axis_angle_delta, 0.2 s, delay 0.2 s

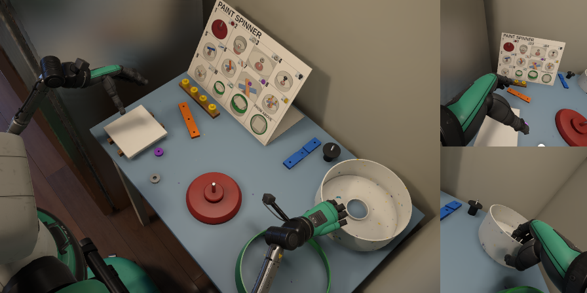R 679 -311 77, 45 -1 -89, 87 -22 45, 36, tips 15 22 124, 21 72 125, 4 72 125, -12 73 122, -27 75 109. L 461 263 231, 28 -61 -74, -91 -42 0, 96, tips 15 12 123, 21 -106 124, 4 -106 125, -13 -107 122, -28 -104 102. Base. Camera 181 -438 1096, 35 40 -85, 76 -65 1

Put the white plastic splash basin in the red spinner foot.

right position: 0.0 -0.2 0.1; gripper: 2.6; thumb: 0.0 0.5 0.0; index: 0.0 -0.5 0.0; middle: 0.0 -0.5 0.0; ring: 0.0 -0.5 0.0; little: 0.0 -0.5 0.0
left position: 0.0 0.0 0.0; thumb: 0.0 0.0 0.0; middle: 0.0 0.0 0.0
base: 0.0 0.0 0.0
